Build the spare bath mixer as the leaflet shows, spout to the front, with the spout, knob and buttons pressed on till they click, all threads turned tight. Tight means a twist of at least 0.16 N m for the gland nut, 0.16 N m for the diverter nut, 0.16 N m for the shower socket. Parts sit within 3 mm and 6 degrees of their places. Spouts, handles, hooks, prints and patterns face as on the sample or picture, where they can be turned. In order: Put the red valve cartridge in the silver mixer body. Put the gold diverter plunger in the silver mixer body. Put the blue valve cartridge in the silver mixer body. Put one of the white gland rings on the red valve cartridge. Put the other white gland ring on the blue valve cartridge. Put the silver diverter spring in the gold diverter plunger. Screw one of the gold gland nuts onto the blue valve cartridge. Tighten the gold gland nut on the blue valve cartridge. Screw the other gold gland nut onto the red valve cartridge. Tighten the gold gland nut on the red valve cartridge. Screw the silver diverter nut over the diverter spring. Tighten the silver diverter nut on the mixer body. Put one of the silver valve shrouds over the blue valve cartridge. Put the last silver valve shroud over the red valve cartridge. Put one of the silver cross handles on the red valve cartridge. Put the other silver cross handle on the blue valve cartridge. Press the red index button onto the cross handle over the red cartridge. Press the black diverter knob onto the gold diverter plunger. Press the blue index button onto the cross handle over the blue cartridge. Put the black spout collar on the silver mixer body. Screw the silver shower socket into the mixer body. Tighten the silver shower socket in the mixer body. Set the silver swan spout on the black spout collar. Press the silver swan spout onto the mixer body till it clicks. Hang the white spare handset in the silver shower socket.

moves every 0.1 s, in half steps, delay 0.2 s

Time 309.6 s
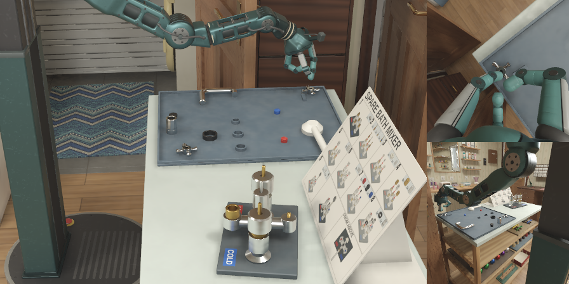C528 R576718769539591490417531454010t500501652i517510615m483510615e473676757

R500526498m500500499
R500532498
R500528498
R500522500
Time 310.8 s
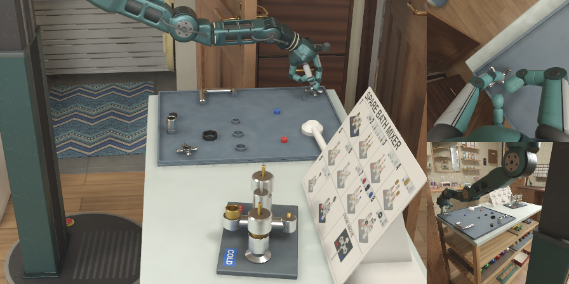C528 R580725762540591491417532454010t500501652i517510613m483510613e478670753

R499512454t500499501
R499512454
R499512456
R499512454t500502499
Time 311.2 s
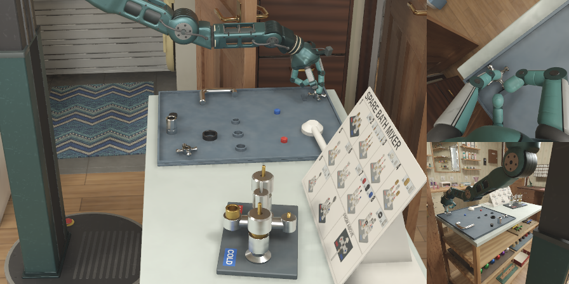C528 R581725755540591491417532454011t500498654i517510613m483510613e477670750

R497512454
R491512458t500503499
R483512466t500503499
R474512478t500504498
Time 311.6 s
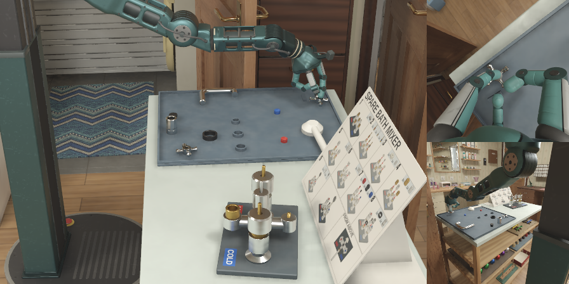C528 R580725746540591491417532454011t500498654i517510613m483510613e477672745

R464512489
R458512499t500506497
R458512503t500506497
R456512505
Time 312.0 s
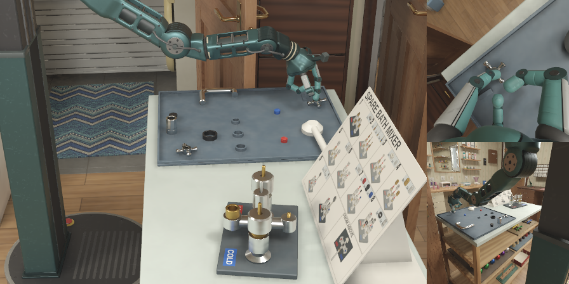C528 R574725744541591490417532454011t500497654i517510613m483510613e470682744

R456512505t500507496
R458510505
R458510505
R458510503t500506497
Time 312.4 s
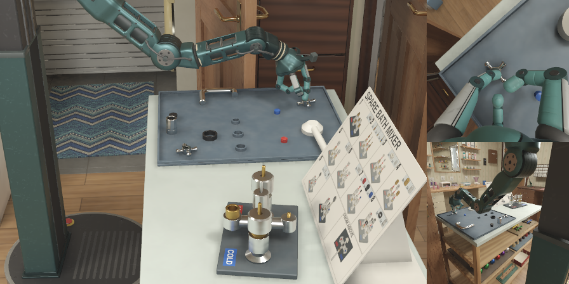C528 R566725745541591490417532454010t500500653i517510613m483510613e463690744

R458510503
R456510505
R456510505
R460510503t500504498
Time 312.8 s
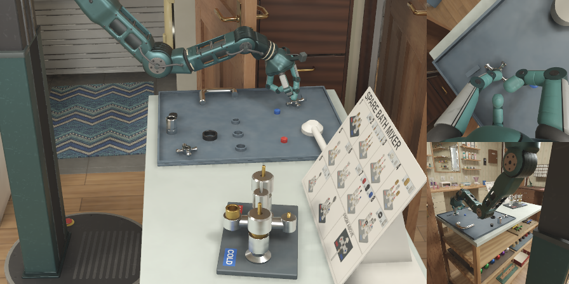C528 R558725745541591490417532454010t500501652i517510613m483510613e457696745

R466510503
R474510502
R484508500
R492496500
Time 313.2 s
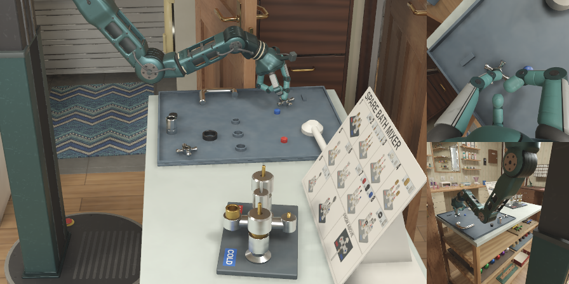C528 R552725746541591490417532454010t500500653i517510613m483510613e452700745

R498480500
R500466500t500501499
R498466500t500497501
R496480500t500496502
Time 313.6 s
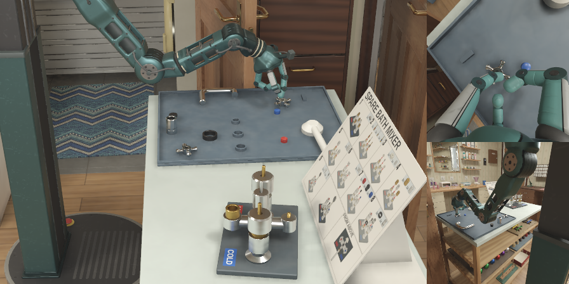C528 R551723746540591490417531454012t500504651i517510613m483510613e452700745

R498492500
hold
hold
hold
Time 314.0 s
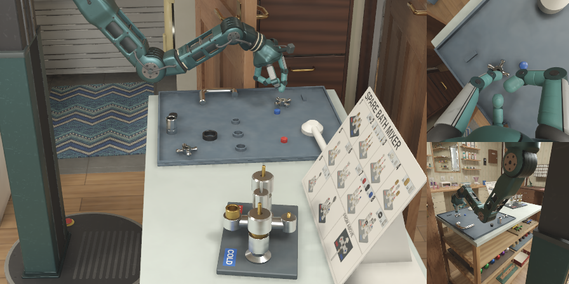C528 R551719746539591490417531454010t500500652i517510613m483510613e453699745

hold
Rt500496502i501500503m499500503
Rt500478507i507504519m493504519
Rt500453508i527516537m473516537
Rt500435502i548527535m453527535
Rt500443495i544526520m456525520
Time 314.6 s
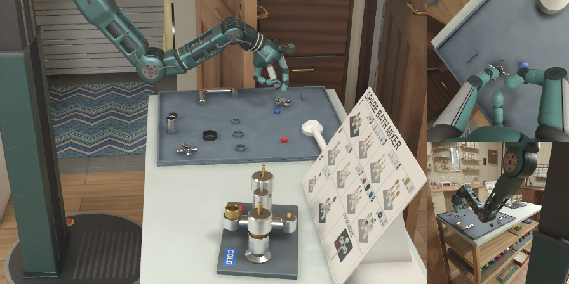C528 R551719746539591490417531454036t500478659i525514633m475515634e453699745

hold
Rt500482494i511506499m489507499
Rt500491497i507504499m493504499
hold
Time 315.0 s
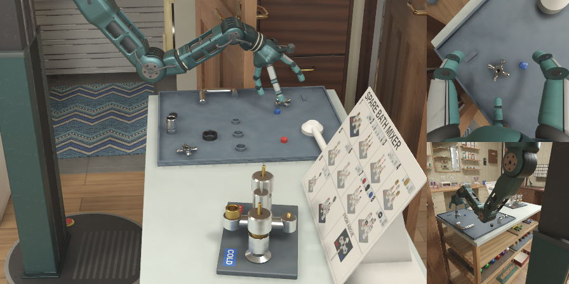C528 R551719746539591490417531454141t500421655i569540653m431540654e453699745

Rt500504499i496498499m504498499
R502500500500498500500t500512500i490494500m510494500
R502500500500498502500t500513499m509495499
R502500500500498504500t500509499i491495499m509495499
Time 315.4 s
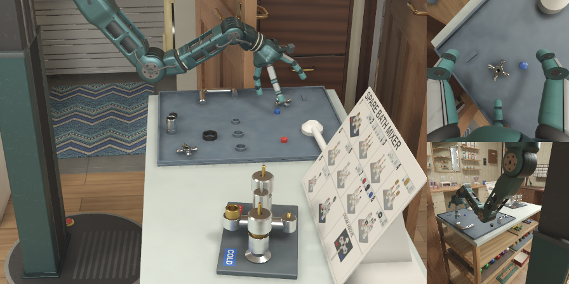C528 R551719746539591490417531454138t500422653i567539653m433539653e453699745

R500500500500496504500t500505500i491495500m509495500
R500498500500496504500t500504500i490494500m510494500
R502500500500496504500t500505500i490494500m510494500
R502500500500496506500t500506500i490494500m510494500
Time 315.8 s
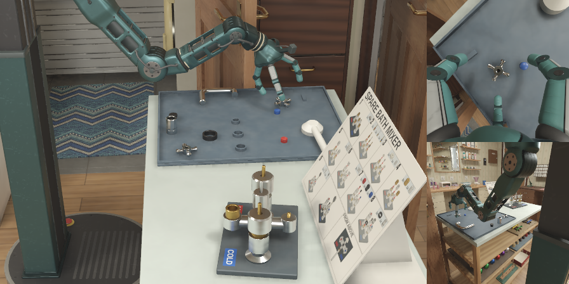C528 R551719746537593491417529452114t500432653i556532653m444532653e455698745

R502500500500494506500t500508500i490494500m510494500
R502498500502494506500t500508500i490494500m510494500
R502500500502494508500t500509500i490494497m510494497
R502500500500494508500t500509500i490494492m510494492
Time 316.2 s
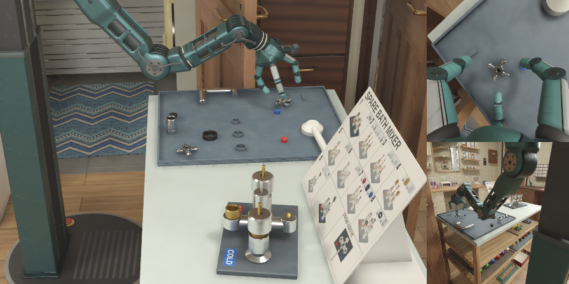C528 R551719746533594493418525449089t500441653i544525653m457525653e457696744

R502500500500494508500t500509500i490494488m510494488
R502502500500492510500t500510498i490494487m510494487
R504500500500492510500t500512492i490494491m510494491
R504500500500492508500t500512489i491495496m509495496
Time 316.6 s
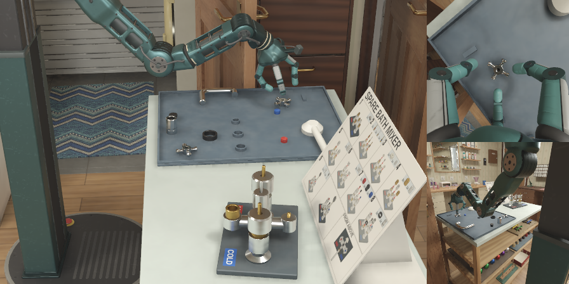C528 R552719746527596495419520445060t500453652i530517641m470517641e461693743

R502500500500494508500t500512487i498499499m502499499
R502500500502494510500t500511491i497498500m503498500
R502500500502492510500t500508495
R502500500500492508500t500506499
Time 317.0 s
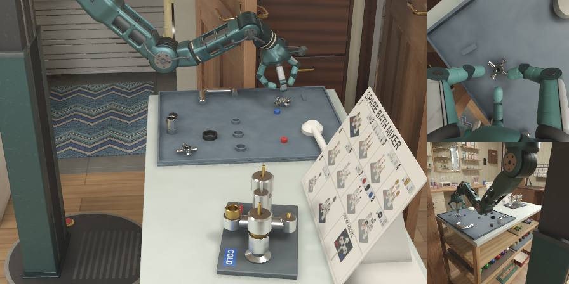C528 R552719746521598497421515441039t500469638i523513637m477513637e464689742

R504500500500492508500t500497503i498499499m502499499
R502498500500494508500t500496502i495497498m505497498
R502500500500494510500t500503499i499500500m501500500
R502500502500492510500
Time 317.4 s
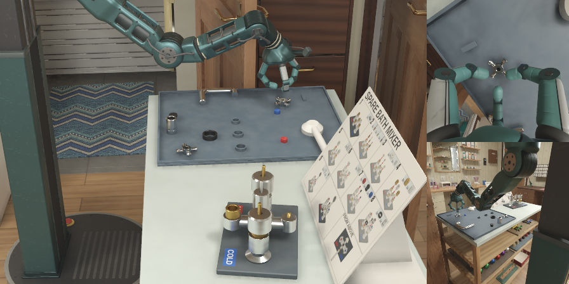C528 R552719746515599498423510436034t500470639i520512636m480511636e468685741

R502500500502492508500
R502500500502494508500
R502500500500494506500
R502500500500494506500
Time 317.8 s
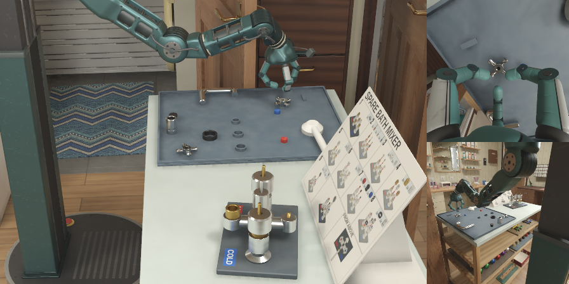C528 R553720746508600499426505432030t500476637i520512636m480512636e471680740

R502500500500496506500
R502498500500496506500
R500500500500496506500
R500500500500496504500
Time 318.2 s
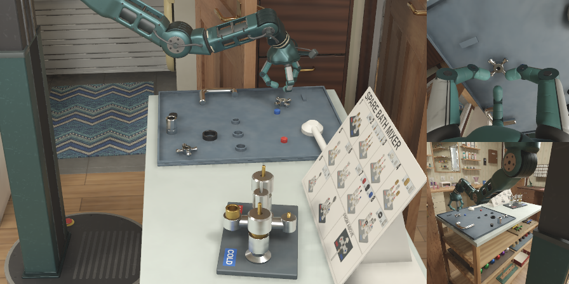C528 R553720747504600500429503430030t500476637i520512637m480512636e473677740

hold
R502500500500498502500
R500504500
R500506500
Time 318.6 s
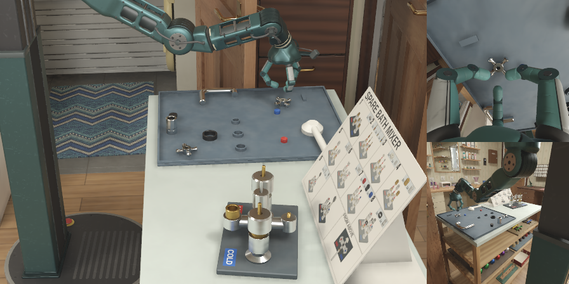C528 R553720747501600500430500428030t500476637i520512637m480512636e475674740

R500510500
R500510500
R500508500
R500508500
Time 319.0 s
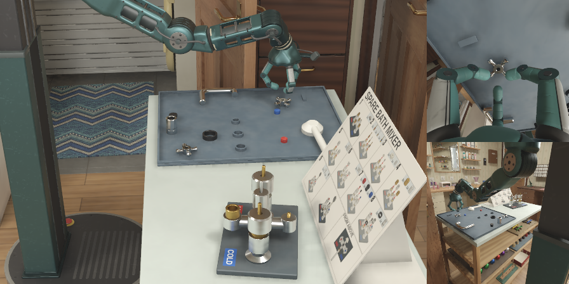C528 R553721747501600500431500428030t500476637i520512637m480512636e475674740

R500506500
hold
hold
hold
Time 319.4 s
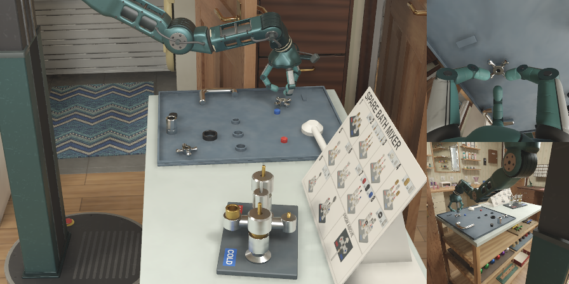C528 R553723747501600500431500428030t500476637i520512637m480512636e475674740

R500518500500496502500
R500534498500492502500
R500534498
R500524500
R498514500
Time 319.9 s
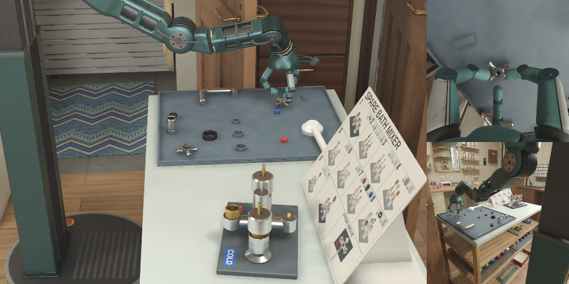C528 R553727746500600500433500426030t500476637i520512637m480512636e476673740

R500508500
hold
hold
hold
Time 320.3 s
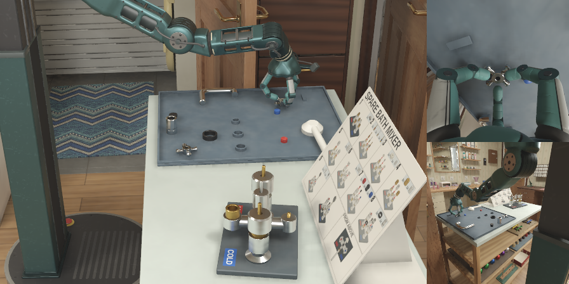C528 R553730746500600500433500426030t500476637i520512637m480512636e476673740

Rt500505500i496497500m504497500
hold
Ri495497500m504497500
Rt500504500i495497500m505497500
Rt500504500i495497500
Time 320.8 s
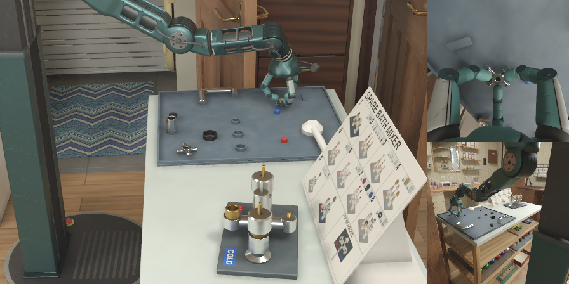C528 R553730746500600500433500426022t500480637i517510637m483510637e476673740

Rt500504500i498499500m499500500
Rt500500499i498499498m502499498
Rt500502498i495497497m505497497
Rt500503497i494496495m506496496
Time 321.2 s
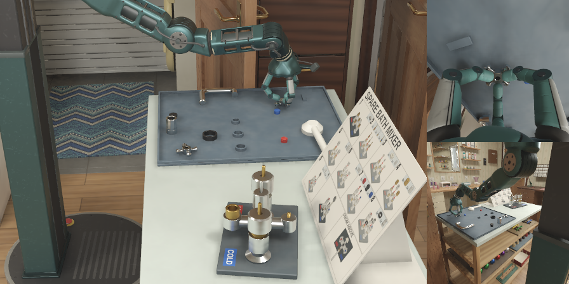C528 R553730746500600500433500426018t500483637i515508637m485509637e476673740

hold
R500494500
R500482500
R500464494500502494500
R502446484498506486500
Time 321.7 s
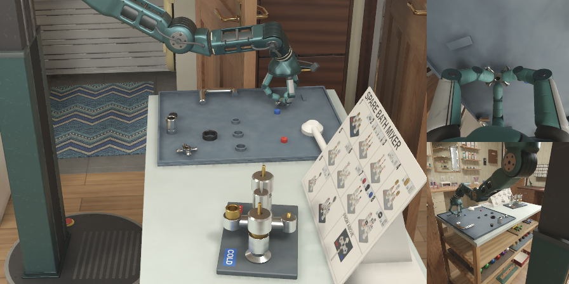C528 R553729746500600500433500426017t500483636i515508637m485509637e476673740

R503434462496510480500
R507426438494512476500t500504497i493496495m507496496
R507432432496512476500i492495494m508496495
R507448442496510480500t500505497
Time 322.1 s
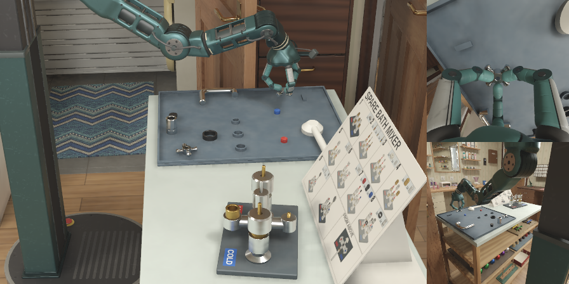C528 R554715738513599496429507430017t500483636i514508637m485509637e472679737

R507458454496506484500
R507462458496506486500
R505462458496506488500
R503462458498506488500
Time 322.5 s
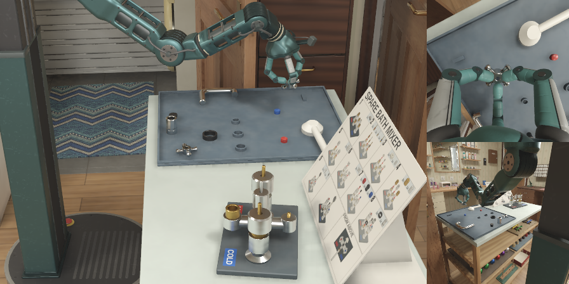C528 R556705727526596493426515434017t500483636i514508637m485509637e470681732

R505462458498508486500
R505464458496508486500
R505456450496508484500
R509440434494510478500
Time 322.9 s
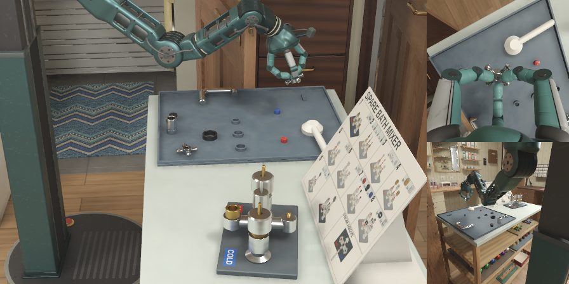C528 R557698719534593489425520437017t500483636i514508637m485509637e469680729

R509440432494510478500
R505452446496508482500
R503468468498506488500
R502486486
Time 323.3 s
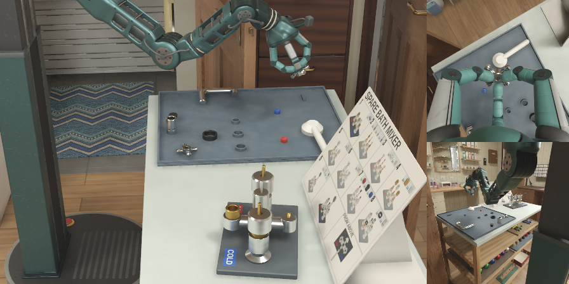C528 R559685705547586483424530442017t500483636i514508637m485509637e468679723

hold
hold
hold
hold
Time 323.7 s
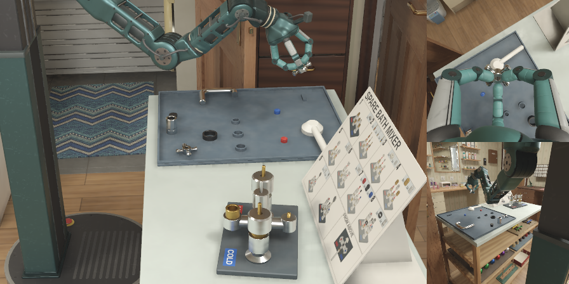C528 R560683703549585482424531443017t500483636i514508637m485509637e468679722

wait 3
R498500500 B500500498
B499500493
B497500486
B495500478
